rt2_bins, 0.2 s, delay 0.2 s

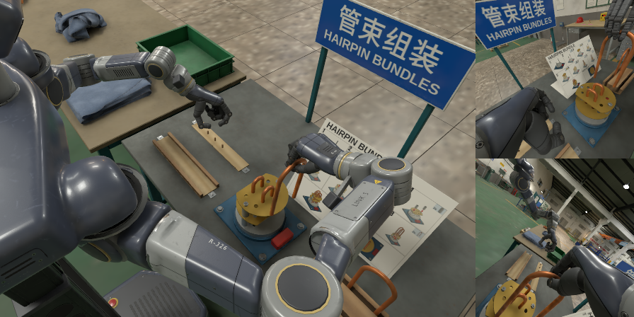R 478 -238 367, -1 49 -87, -1 87 49, 0, tips 15 38 125, 21 52 126, 4 52 124, -12 52 122, -28 50 109. L 459 48 282, -15 -40 -90, -94 35 0, 11, tips 18 -29 106, 18 -65 108, 6 -43 74, -10 -40 66, -22 -39 60. Base. Camera 71 -527 942, 42 50 -76, 77 -63 1

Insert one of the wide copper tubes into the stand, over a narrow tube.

0 128 155 126 128 126 132 255 128 128 128 128 128 128 128 128 128 128 128 128 128 128 128 128 128 128 128 128 128 227 128 128 128 128 128 128 128 128 128 128 128 128 128 128 128 128 128 128
